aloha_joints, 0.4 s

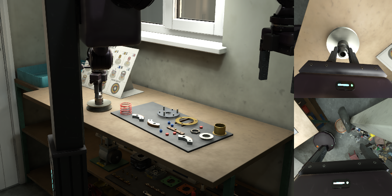R joints 147 4 125 116 31 36 148, 343 -494 1227, 0 0 -100, 0 -100 0, 110. L joints 0 7 81 77 -5 -83 69, 134 631 875, 0 0 -100, 56 83 0, 34. Torso joints 940. Base. Camera -236 -1201 1466, 31 90 -31, 94 -33 0
[0.007, 0.114, 1.421, 1.345, -0.079, -1.456, 1.200, 0.31, 2.560, 0.073, 2.182, 2.024, 0.540, 0.630, 2.590, 1.00, 0.940, 0.000, 0.000, 0.000]

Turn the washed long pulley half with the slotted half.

[0.015, 0.103, 1.426, 1.399, -0.041, -1.501, 1.236, 0.00, 2.558, 0.079, 2.179, 2.022, 0.541, 0.629, 2.586, 1.00, 0.940, 0.000, 0.000, -0.001]
